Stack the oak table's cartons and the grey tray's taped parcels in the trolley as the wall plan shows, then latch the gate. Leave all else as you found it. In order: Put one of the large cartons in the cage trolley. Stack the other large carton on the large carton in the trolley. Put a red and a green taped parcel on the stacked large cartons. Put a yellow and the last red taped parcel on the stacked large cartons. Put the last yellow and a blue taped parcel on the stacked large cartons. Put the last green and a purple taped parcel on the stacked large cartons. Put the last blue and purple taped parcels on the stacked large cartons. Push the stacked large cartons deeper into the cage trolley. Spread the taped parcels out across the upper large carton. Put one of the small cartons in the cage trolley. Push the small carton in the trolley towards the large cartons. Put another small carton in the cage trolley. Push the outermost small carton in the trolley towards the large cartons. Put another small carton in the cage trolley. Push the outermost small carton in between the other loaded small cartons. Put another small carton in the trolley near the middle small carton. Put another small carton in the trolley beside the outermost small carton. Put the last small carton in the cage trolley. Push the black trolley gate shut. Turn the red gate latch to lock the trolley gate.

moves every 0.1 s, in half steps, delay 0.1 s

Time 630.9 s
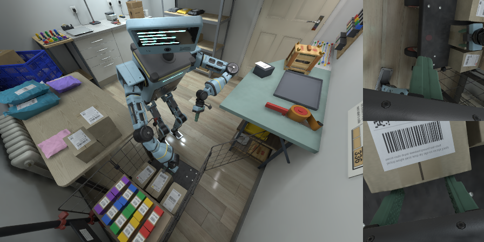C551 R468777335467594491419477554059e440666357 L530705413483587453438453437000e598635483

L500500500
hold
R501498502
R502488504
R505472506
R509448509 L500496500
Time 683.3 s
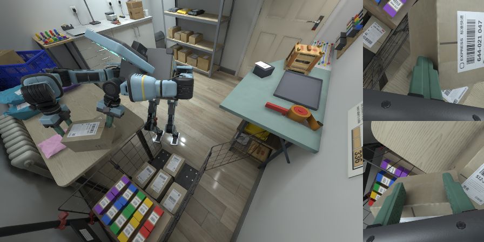C551 R358632340495598483490517598054e325601414 L406632347462586466408466517000e503594374

B500500505
hold
B500500501
B500499503
B500499506
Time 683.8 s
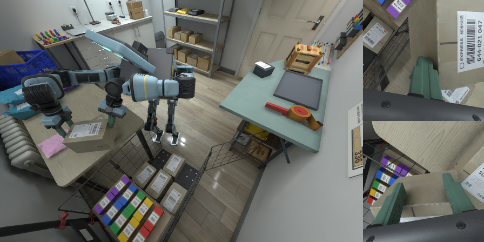C551 R360632339495598482489517598054e326601412 L408632347462586466407466516000e505594375

B500500509
B501500511
B501499513
B500499514
B500499515
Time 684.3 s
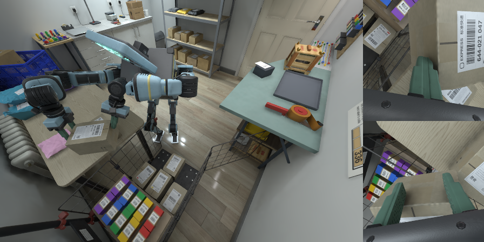C551 R365632336496598482485517597054e328601408 L413632345464586464407466513000e508594377

B500499516
B501499517
B501499516
B500499516
B500499515
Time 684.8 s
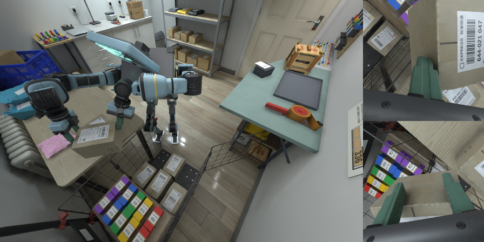C551 R374632331497598482479517596054e332601400 L421632343466586462406466507000e514594381

B500499513
B500499511
B501499509
B501500507
B500500504
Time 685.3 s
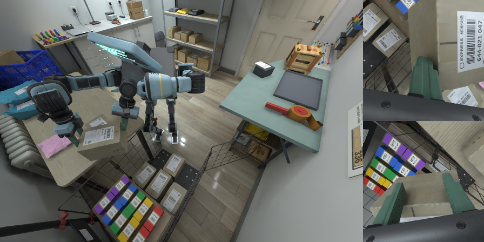C551 R380632328498598482475517595054e336601395 L427632342468586461406466503000e518594384

hold
B500500502
B500500504
B500499507
B500499509
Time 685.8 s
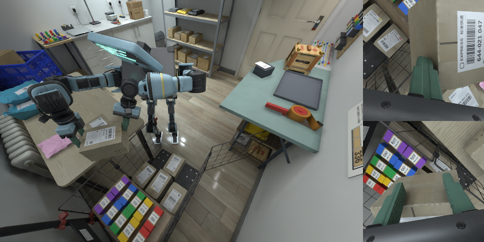C551 R383632326498598482473517595054e337601393 L429632341468586460406466501000e520594385

B500499511
B501499513
B501499514
B500499515
B500499516
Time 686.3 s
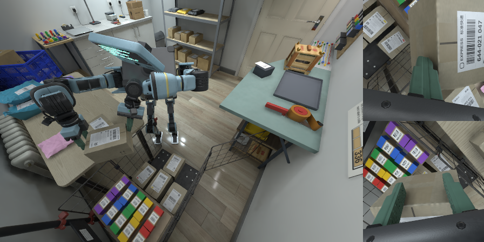C551 R389632324499598482469517594054e340601388 L434632340470586459406466497000e523594388

B500499517
B501499516
B501499515
B500499515
B500500513
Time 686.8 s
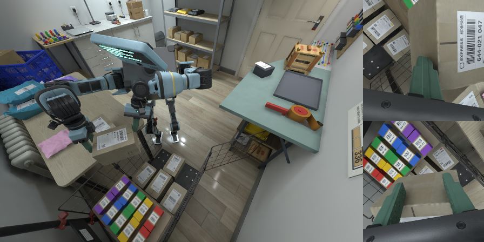C551 R398632320500598482464517592054e346601382 L442632340473586457406466491000e528594392

B500500511
B500499509
B500499507
B501500504
hold
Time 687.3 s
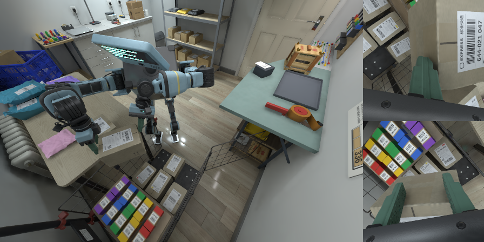C551 R404632318500598482460517590054e349601378 L448632340474586456407466488000e531594396

B500500502
B500500504
B500499506
B500499509
B500499512
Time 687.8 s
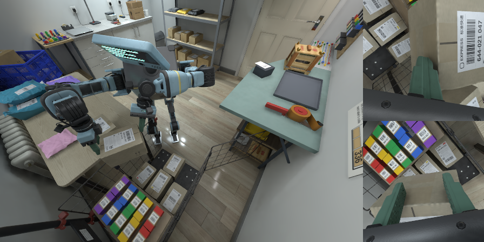C551 R406632318501598482459517589054e351601376 L449632340475586456407466486000e532594397

B500499513
B500499514
B501499516
B501499517
B500499516
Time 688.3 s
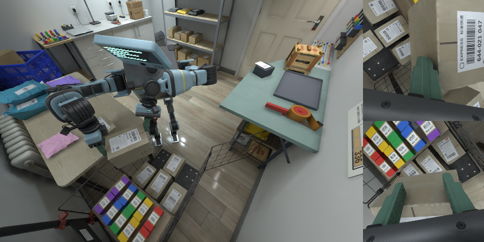C551 R414632315502598482454517587054e356601371 L456632340477586454408466482000e536594401

B500499516
B500499515
B501499514
B501499513
B500500511
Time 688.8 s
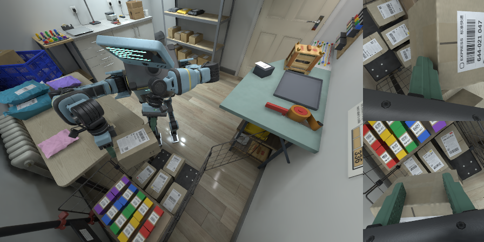C551 R423632314503598482449517584054e362601366 L464632340480586453409466476000e540594406

B500500509
B500500506
B500500504
hold
B500499502
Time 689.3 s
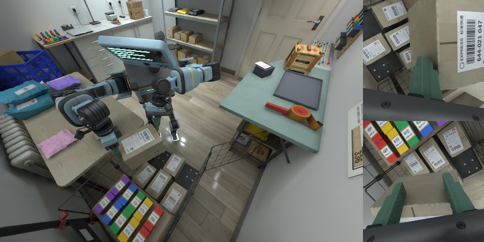C551 R428632313503598482446517583054e365601363 L468632341482586453410466473000e542594409

B500499504
B500500507
B500500509
B501499511
B501499513
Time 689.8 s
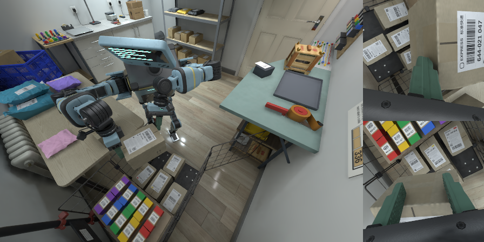C551 R432632312504598482445517582054e367601362 L471632341482586452410466471000e543594411

B500499515
B500499516
B500499517
B501499517
B501499516
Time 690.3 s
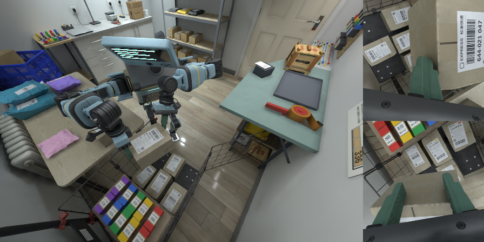C551 R441632312505598482440517578054e374601357 L478632343485586451412466466000e546594416

B500499515
B500499514
B500499513
B500499511
B500500508
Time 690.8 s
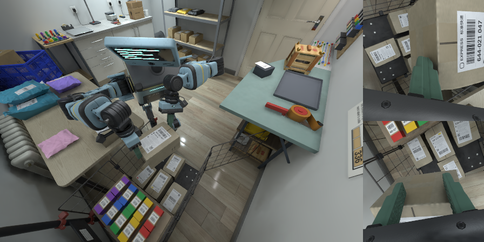C551 R450632311506598483436517575054e380601353 L486632344488586450414466461000e549594422

B501500505
B501500503
hold
B500500502
B500499505
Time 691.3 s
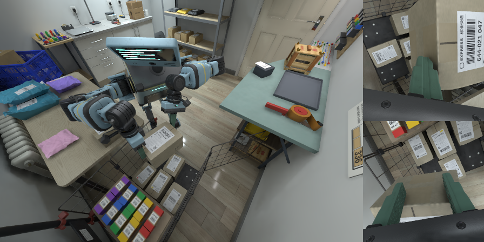C551 R453632311506598483434517574054e383601351 L488632345489586450415466460000e550594424

B500499508
B500499510
B500499512
B500499514
B500499515
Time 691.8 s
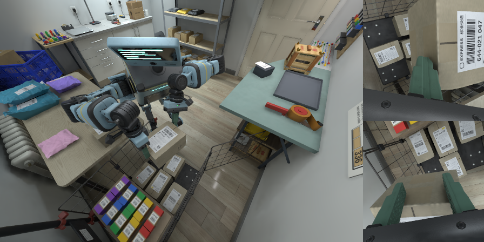C551 R458632311507598483432517571054e386601349 L492632346491586450416466457000e551594427

B501499516
B501499516
B500499516
B500499516
B500499515
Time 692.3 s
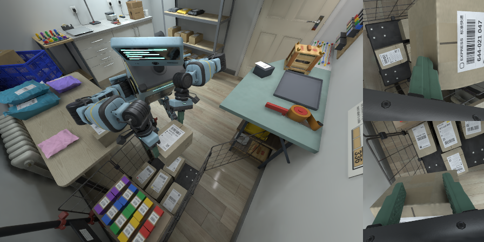C551 R468632312508598483428517567054e394601345 L499632349494586450419466452000e554594433

B501500514
B501500512
B500499510
B500499508
B500500505
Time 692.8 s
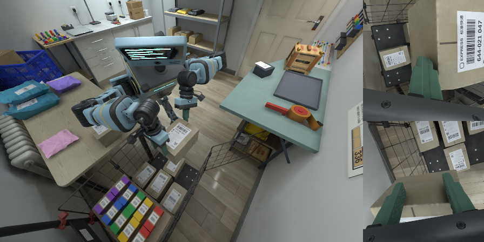C551 R476632313508598484425517563054e401601343 L506632351496586449422466448000e556594438

hold
B500500502
B500499504
B500499508
B500499511
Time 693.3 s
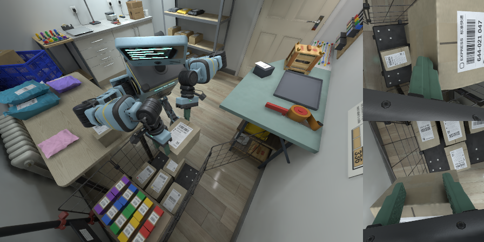C551 R478632314509598484424517562054e402601342 L507632352497586449422466447000e556594440

B501499514
B501499515
B500499515
B500499515
B500500513
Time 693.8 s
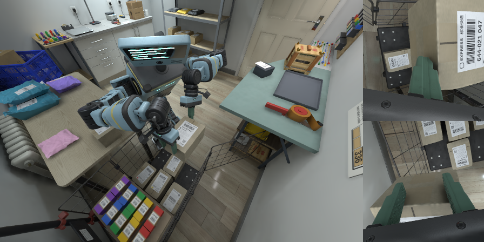C551 R486632315509598484421517558054e409601340 L513632355500586449425466443000e558594445

B500500511
B500499508
hold
hold
hold
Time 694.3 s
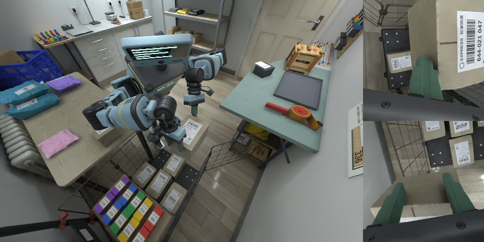C551 R492632316510598485419517555054e414601338 L517632358501586449427466440000e559594449

hold
R509510513 L487508493
R509528513 L486526491
R511554512 L486550489496502500500
R511576512 L487568488
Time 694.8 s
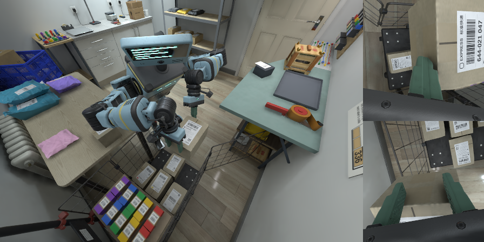C551 R491635317510598485419517556054e413603338 L517635358501586449427466440000e559595449

R511590512 L486582489496502500500
R511596512e491534491 L486590489496502500500
R511598512e494534492 L485592488495502498500
R511598512e498536492 L486592489495502498500
R509600513e503538492 L486590489496502500500
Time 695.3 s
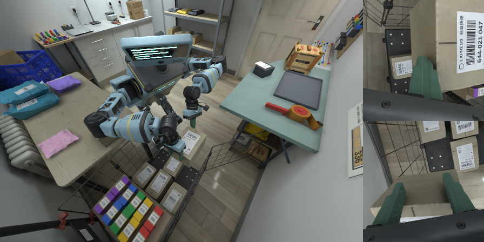C551 R492659316510598484419517556054e410612335 L517659357506586450428469438000e561604445

R512598514e508540494 L485590488496502500500e493542477
R512600514e511540495 L485590488
R514596515e512538496 L485586488493504499500
R515598517e514540497 L486590489
R518598518e521542498 L487590488493506504500
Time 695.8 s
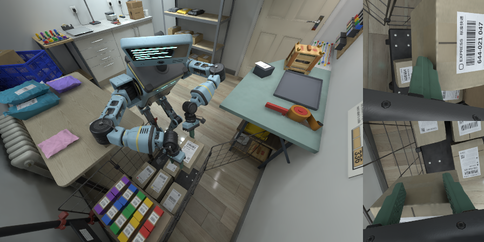C551 R492686316510598484419517556054e411623333 L518686357509587451428472436000e560616440

R522598520e527542500 L491590491491506505500
R523598522e532544501 L493588490489508505500
R525596523e533544503 L493586490488508508500
R525600523e537548506 L493590490490508507500
R527596522e540550509 L493588490490510507500
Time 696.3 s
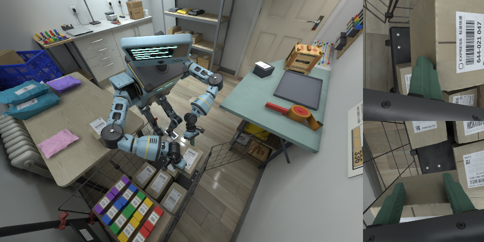C551 R494713316510598484419517556054e416635333 L520713357508585448428469438000e560634439

R526598525e539552511 L490588489488510508500
R527598527e541554515 L490588489488508508500
R527596527e543554518 L490586489490508507500
R528592524e542554521 L487582488490508507500
R526586525e539554523 L485576488490508507500
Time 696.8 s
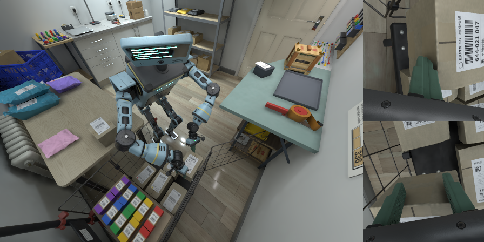C551 R497740317509598484419517556054e425649336 L523740359504584445427464441000e559653441

R523574524e534548523 L481566485
R521564523e531542525 L478556484
R521560523e528540524 L476548483
R521558523e529540526 L476546483
R521558523e530540527 L476546483
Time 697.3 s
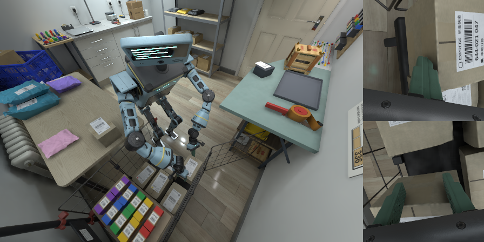C551 R499760318509598484419517556054e432661342 L524760359502583444427463442000e552667443

R522556525e530540532 L476544483
R520554526e530540532 L474544484
R522550525e529536535 L473538482
R521538523 L475524481
R522524525 L475512481
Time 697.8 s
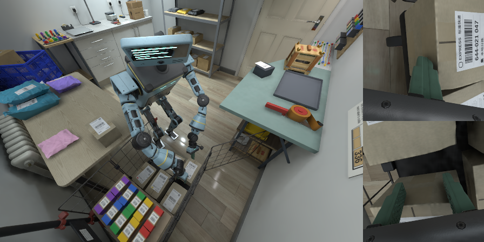C551 R499774318509598484419517556054e438672349 L524775359502583444427463442000e542677443

R522512525
L475492481
hold
hold
R518506522 L472494481
R514510518 L466498477
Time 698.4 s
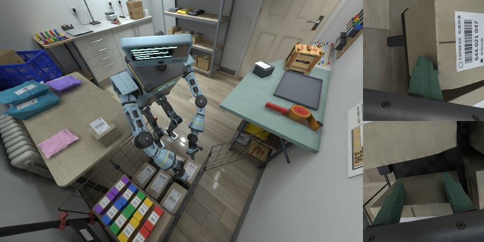C551 R498778318509598484419517556054e440674352 L524778359502583444427463443000e540679443

R508514516503498496500 L462502474
R506514512 L462504474
R505516513 L465504475e462518497
R507514514 L468502478e467518501
R512510514 L476500483e478512500
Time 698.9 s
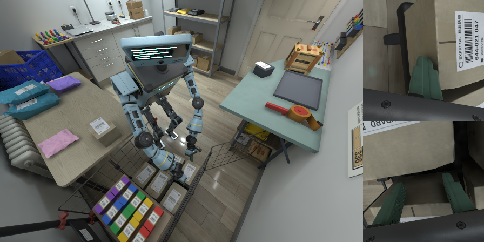C551 R495781316510598484418517555054e439677353 L521782358502583444427463443000e533682442

R514506513 L484496486e486504498
R514504513 L487498488e490502498
R510504511 L490500494e493504499
R508504507 L496502500e503504505
R504504503 L500502504e511504508
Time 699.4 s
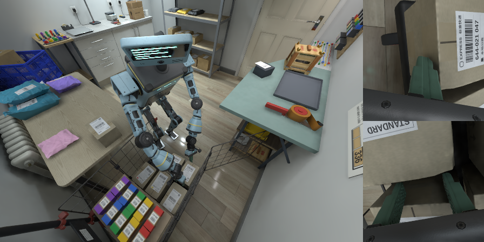C551 R495782315510598484418517555054e439678354 L520783357501582443427462444000e531684443

R502504499 L504502507e514502509
R501502497 L505502509e513500507
R500500496 Le509500504
L504498503
hold
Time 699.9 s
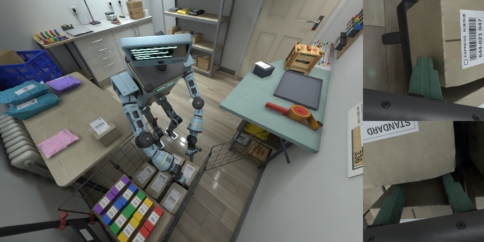C551 R495782314511598485418517555054e439678354 L521783359499581442426460445000e534685444

hold
hold
hold
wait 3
R499488498 L500490500
R497472499 L501476502
